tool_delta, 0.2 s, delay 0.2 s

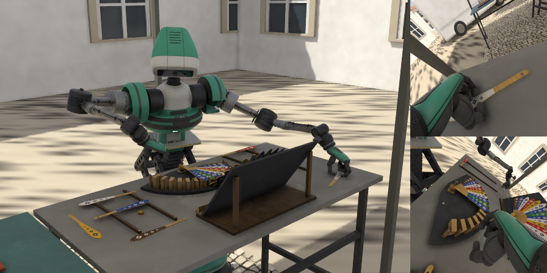R -199 640 1758, 0 100 1, 89 -1 46, 17, tips 17 24 107, 17 70 108, 6 43 74, -10 40 66, -21 39 60. L 579 761 1935, -6 99 -12, -86 1 51, 9, tips 18 -30 106, 18 -63 108, 6 -44 68, -10 -41 61, -22 -40 55. Base. Camera 757, 0 28 96, 100 1 0

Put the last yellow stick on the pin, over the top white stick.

R500500500500500500501t500500500i500500500m500500500r500500500l500500500 L512508427499500508497t500499499i500504499m500500500r500500500l500500500 B500500500
